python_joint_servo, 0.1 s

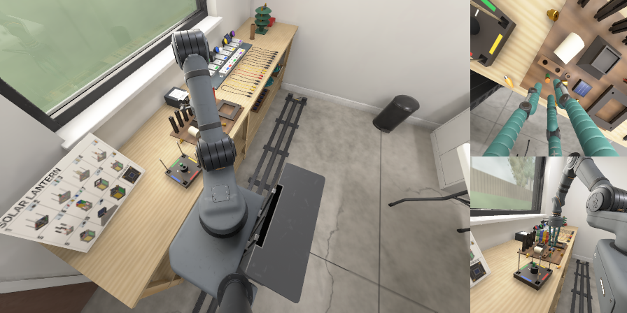R joints 56 -9 41 111 -10 33 50, 384 -399 110, -1 -1 -100, 97 -25 0, 31. Torso joints 821. Base. Camera -31 106 841, 23 -48 -85, -90 -43 0
arm.servo_j([0.983, -0.148, 0.710, 1.933, -0.177, 0.572, 0.874])
arm.gripper.move(0.031)
torso.move(0.821)
base.move(0.000, 0.000, 0.000)

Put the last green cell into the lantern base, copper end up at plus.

arm.servo_j([0.987, -0.147, 0.723, 1.927, -0.150, 0.572, 0.862])
